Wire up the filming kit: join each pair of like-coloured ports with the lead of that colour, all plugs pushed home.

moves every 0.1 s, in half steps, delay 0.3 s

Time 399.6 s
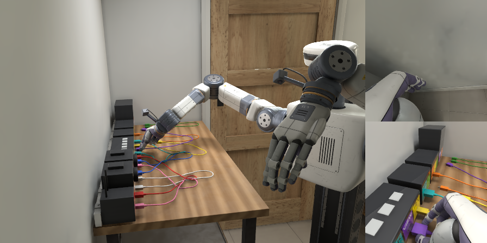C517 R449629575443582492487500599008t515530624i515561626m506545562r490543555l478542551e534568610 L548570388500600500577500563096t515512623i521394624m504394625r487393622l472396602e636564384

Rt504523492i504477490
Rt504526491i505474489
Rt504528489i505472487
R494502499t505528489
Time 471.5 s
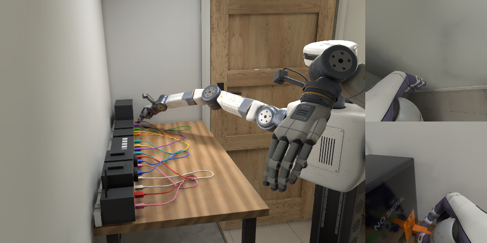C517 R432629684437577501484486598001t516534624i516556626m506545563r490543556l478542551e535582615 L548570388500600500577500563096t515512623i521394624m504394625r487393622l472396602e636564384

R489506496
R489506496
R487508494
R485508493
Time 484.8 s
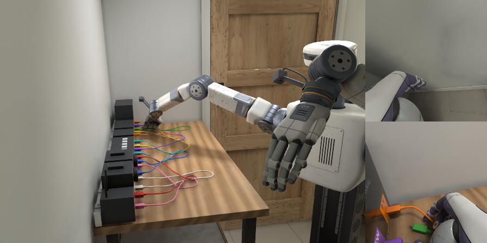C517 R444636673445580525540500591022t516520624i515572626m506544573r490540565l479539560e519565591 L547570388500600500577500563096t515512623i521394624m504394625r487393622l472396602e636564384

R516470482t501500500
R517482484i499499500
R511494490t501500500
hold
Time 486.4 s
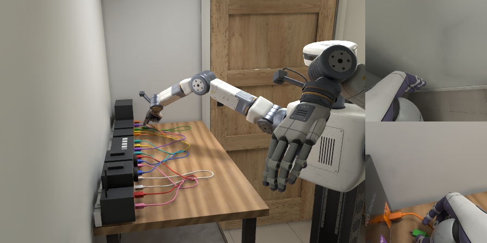C517 R444629673445580523538500592006t515532624i516562625m506544574r490540566l479539559e521560591 L547570388500600500577500563096t515512623i521394624m504394625r487393622l472396602e636564384

R500510500t499493502
hold
hold
R500500500
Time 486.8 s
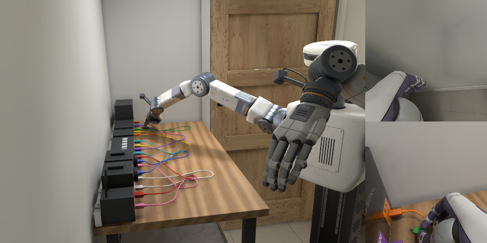C517 R444632673444580522537500593000t515535623i516557624m506544574r490540566l479539560e521562592 L547570388500600500577500563096t515512623i521394624m504394625r487393622l472396602e636564384

hold
hold
Rt500495500i499505500
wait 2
Ri500502500
Ri500502500
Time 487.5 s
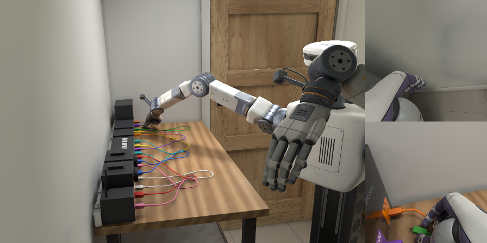C517 R444633673444580522537500593006t515532624i515561625m506544575r490540566l479539560e521562592 L547570388500600500577500563096t515512623i521394624m504394625r487393622l472396602e636564384

R502500501
R501502503
R499506502
R500510500
R500514500
R502514501
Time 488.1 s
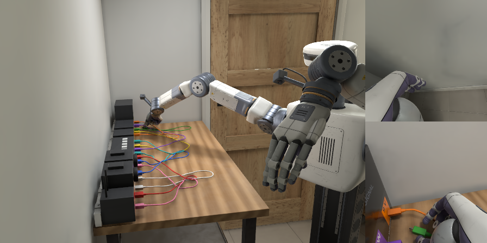C517 R444633674444580522537500593012t515528624i515566625m506544575r490540566l479539560e521562592 L547570388500600500577500563096t515512623i521394624m504394625r487393622l472396602e636564384

hold
hold
hold
R500504500t500502500i499499500
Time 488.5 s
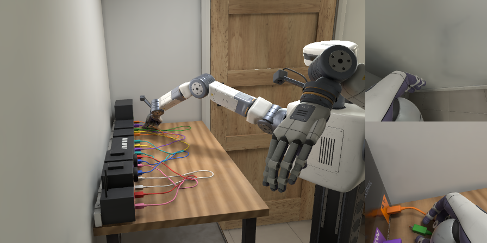C517 R444635674444580522537500593012t515528624i515566625m506544575r490540566l479539560e520563592 L548570388500600500577500563096t515512623i521394624m504394625r487393622l472396602e636564384

Rt500505500i500497500
R500506500
Rt500504500i500496500
Rt499504500
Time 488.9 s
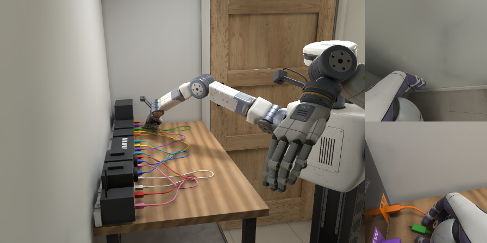C517 R444636674444580522537500593011t515528624i515565625m506544575r490540566l479539560e520564592 L548570388500600500577500563096t515512623i521394624m504394625r487393622l472396602e636564384

Rt499504500i500497500
Rt499505500i500496501
Rt499505500
Rt499502499i500499499
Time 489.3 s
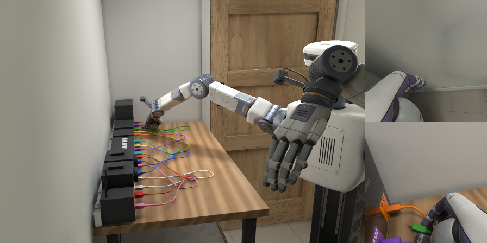C517 R444636673444580522537500593005t516533625i515561625m506544574r490540566l479539560e520564592 L548570387500600500577500563096t515512623i521394624m504394625r487393622l472396602e636564384

Rt500511497i502490497m500500499r500500499l500500499
Rt500519494i503483494m500500497r500500497l501500497
Rt501523492i504479492
Rm500500497r500500497e506500509
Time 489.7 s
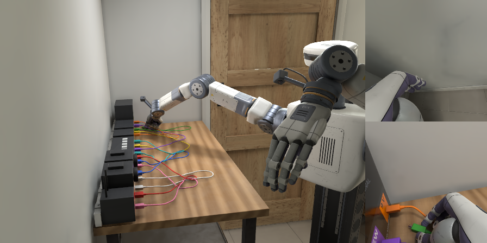C517 R444636673444580522537500593003t516534625i516559626m506544574r490540566l479539560e520564592 L548570387500600500577500563096t515512623i521394624m504394625r487393622l472396602e636564384

Rm500500497r500500497l501500497e514500520
Rm500500497r500500497e518500527
Rm500500497r500500497e520502529
Rm500500497r500500497l500500498e520504529
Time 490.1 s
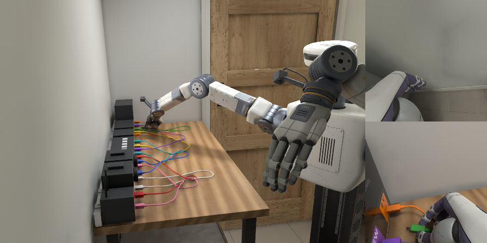C517 R444636673444580522537500593000t516536625i521558626m506544571r490540563l479539557e520564592 L548570387500600500577500563096t515512623i521394624m504394625r487393622l472396602e636564384

Re520506529
Rm500500497r500501497l500500498e519508530
Re519510530
Rm500500497l500501498e520512529
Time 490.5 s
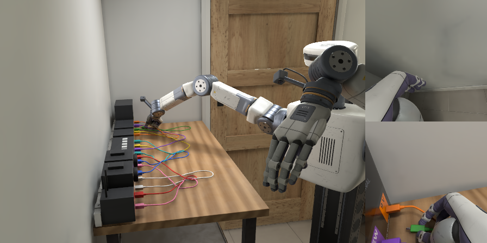C517 R444636674444580522537500593000t516536625i522558626m506544567r490540560l479539554e524564598 L548570387500600500577500563096t515512623i521394624m504394625r487393622l472396602e636564384

Re520514529
Rm500501498r499501499l500501499e520516529
Re518518527
Re519520526
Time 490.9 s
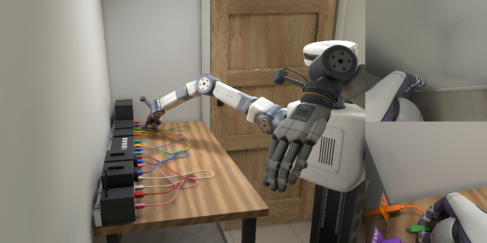C517 R444636674444580522537500593000t516536625i522558626m506544564r490541557l479540552e528565603 L548570387500600500577500563096t515512623i521394624m504394625r487393622l472396602e636564384

Rr500502499l500501499e518522525
R500498500
R503484499e513496510
R506464494500498500500t501518494i497482493
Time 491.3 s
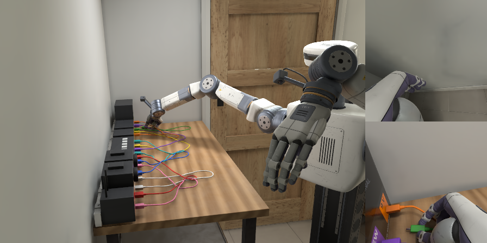C517 R444636674444580522537500593000t516537625i522558626m506545563r490542557l478541551e533568609 L548570387500600500577500563096t515512623i521394624m504394625r487393622l472396602e636564384

R509442485500494500500t503512496i496488495
R513436466500488500500t503510497i497490496
R517446438500482500500t504510497
R518466413500478500500t503511497
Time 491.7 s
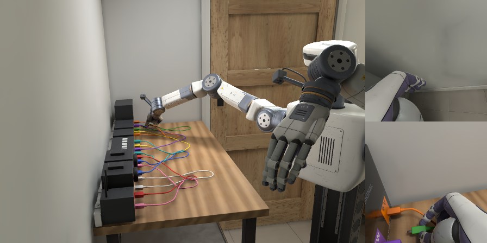C517 R445632673444580521536500593000t512537624i518559626m506545563r490543556l478541550e536568611 L547570388500600500577500563096t515512623i521394624m504394625r487393622l472396602e636564384

R517484398500474500500
R516498393500470500500t502513496i502487496
R517502391498468499500t502515495i503485495
R516504388498468499500t502517494i503484494
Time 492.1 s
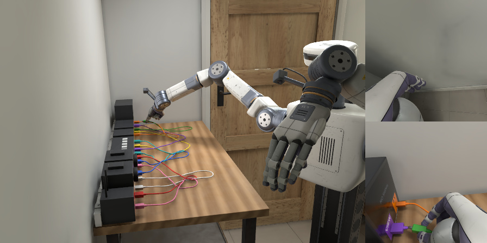C517 R448622659441580514524500597001t514536625i516559626m506545563r490543556l478541550e543553609 L548570388500600500577500563096t515512623i521394624m504394625r487393622l472396602e636564384

R516502388498470499500t502519493i503482493
R511504392500474500500t502517494i502483494
R507510399500478500500t503515495i502485495e515498507
R495518415498482499500t503513496i502487496e501516514
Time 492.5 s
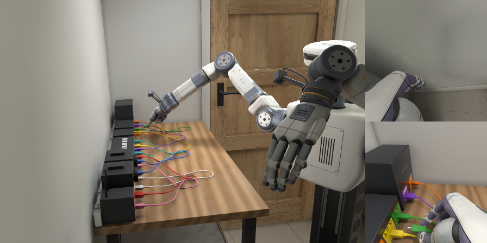C517 R451622636440580501502500600000t513536625i517559626m506545563r490543556l478541550e549542606 L548570388500600500577500563096t515512623i521394624m504394625r487393622l472396602e636564384

R481528439498488499500t503510497i501489496
R474530466
R476528481500498500500
R483518490
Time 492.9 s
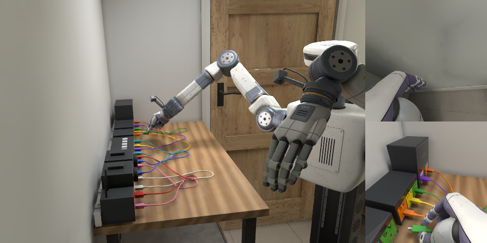C517 R452624616441580492487500599000t513537625i516559626m506545563r490543556l478541550e552541606 L548570388500600500577500563096t515512623i521394624m504394625r487393622l472396602e636564384

hold
hold
hold
hold
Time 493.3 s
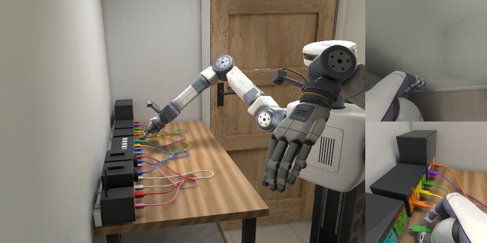C517 R447629612441580492486500599001t513536625i516559626m506545563r490543556l478541550e547546607 L547570388500600500577500563096t515512623i521394624m504394625r487393622l472396602e636564384

R496500500499508502500
R494500499499516502500
R492500498499520502500
R493500496501518503500
R495502497501512503500
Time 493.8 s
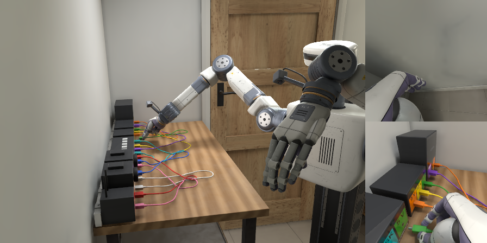C517 R447629613440580492488500599001t513536625i516559626m506545563r490543556l478541550e546546607 L548570388500600500577500563096t515512623i521394624m504394625r487393622l472396602e636564384

hold
hold
hold
R498500499500502500500
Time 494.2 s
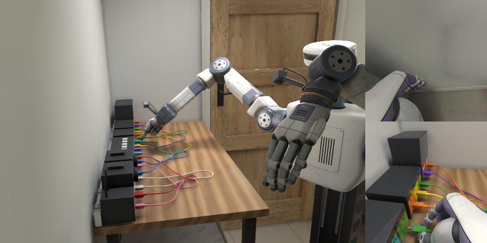C517 R446629612439579500500500600001t513536625i516559626m506545563r490543556l478541550e543549606 L547570388500600500577500563096t515512623i521394624m504394625r487393622l472396602e636564384

R494500499500504500500
R492500498500504500500
R492500498
R492498498
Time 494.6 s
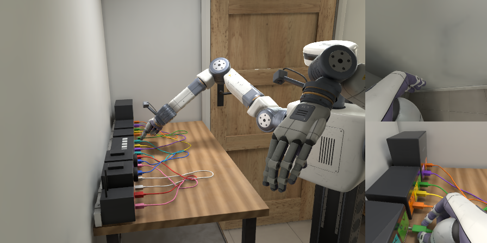C517 R446629612438579500501500600001t513536625i516559626m506545563r490543556l478541550e542549606 L548570388500600500577500563096t515512623i521394624m504394625r487393622l472396602e636564384

hold
R497500501
R497504501
R496502500
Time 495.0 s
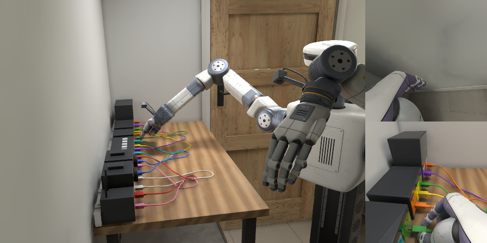C517 R444629612438579501502500600001t513536625i516559626m506545563r490543556l478541550e541550606 L548570388500600500577500563096t515512623i521394624m504394625r487393622l472396602e636564384

R494498499
R494498499t503513496i502487496
R494502499t504515495i503485495
R494504499t504516495i503483494
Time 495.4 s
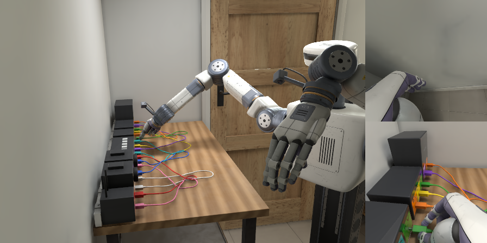C517 R444629612438579501502500600001t513536625i516559626m506545563r490543556l478541550e540551606 L548570388500600500577500563096t515512623i521394624m504394625r487393622l472396602e636564384

Rt505518494i503481493
Rt505519493i503479492
Rt506520493i504478491
hold
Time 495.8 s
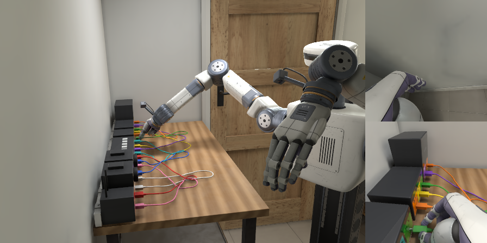C517 R443629612438579501502500600000t512537624i516559626m506545563r490543556l478541550e540551606 L548570388500600500577500563096t515512623i521394624m504394625r487393622l472396602e636564384

R495502497t506523491i503474489
R497502493t507523490i498473487
R496502491t509522491
R495502492t511523491i502473488
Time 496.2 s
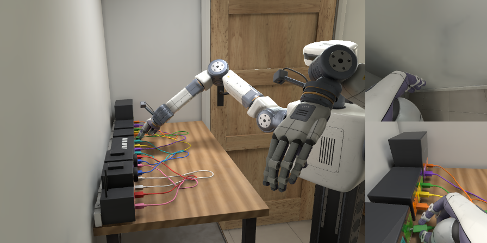C517 R443629612438579502503500600000t511540624i523558626m506545563r490543556l478541550e540551606 L548570388500600500577500563096t515512623i521394624m504394625r487393622l472396602e636564384

R493504496t512523490
R490504497
R489504496
R488504493
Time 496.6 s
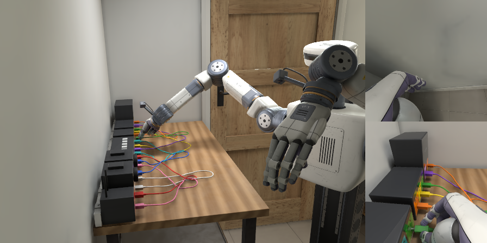C517 R443629611438579502503500600000t510539624i518559626m506545563r490543556l478541550e540551606 L548570388500600500577500563096t515512623i521394624m504394625r487393622l472396602e636564384

R487504494
R487504494t513523491
R485504493
R485504493
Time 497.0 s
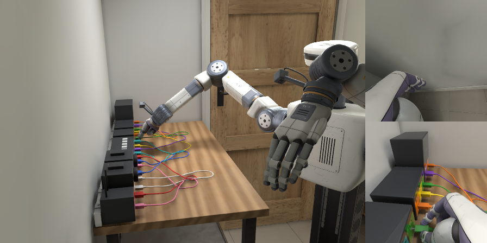C517 R442629611438579502503500600000t510540623i518560626m506545563r490543556l478541550e539552606 L548570388500600500577500563096t515512623i521394624m504394625r487393622l472396602e636564384

R484506495
Rt515522491
R487506494
R491506495
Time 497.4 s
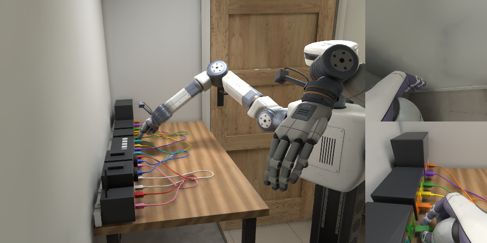C517 R442629611438579502503500600000t510540623i518560626m506545563r490543556l478541550e539552606 L548570388500600500577500563096t515512623i521394624m504394625r487393622l472396602e636564384

R493508496
Rt515523490
hold
hold
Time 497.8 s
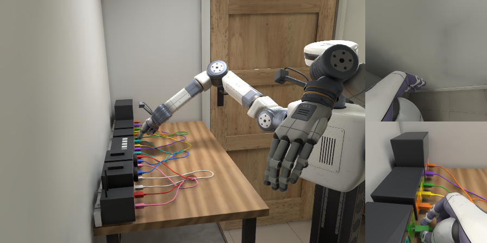C517 R442629611438579502503500600000t510539624i518560626m506545563r490543556l478541550e539552606 L548570388500600500577500563096t515512623i521394624m504394625r487393622l472396602e636564384

Rt508512496i501486495
R490504497t499500500i500499500
Rt500498500i500502500
Rt500496500i500504500
Rt502492500i499505499m500499503r500499502l500499501
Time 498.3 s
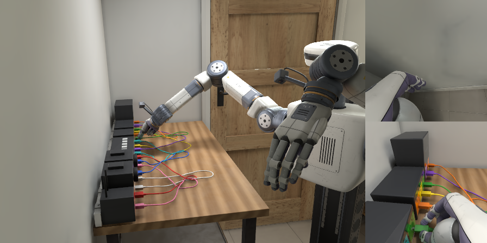C517 R442629611438579502503500600000t511539624i518560627m506545563r490543556l478541550e539552606 L548570388500600500577500563096t515512623i521394624m504394625r487393622l472396602e636564384

Rt503492500m500499507r500496504l500499503
Rt503495501i498501499m500499509r500499505l501498506
Rt503498500i499498499r500499503l500500504
Rm500500505r500501505l501500503
